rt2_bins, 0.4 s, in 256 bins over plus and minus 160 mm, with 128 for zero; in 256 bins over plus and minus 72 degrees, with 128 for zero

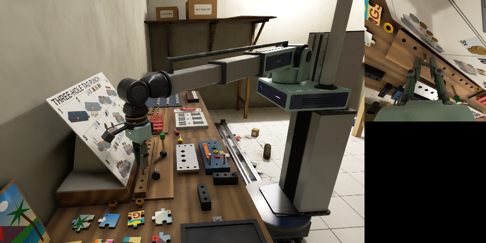R 761 500 79, 0 0 -100, 64 -76 0, 20. Base. Camera 648 1079 443, -3 -93 -37, -100 5 -3

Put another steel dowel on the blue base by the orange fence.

0 128 128 116 128 128 128 202 128 128 128
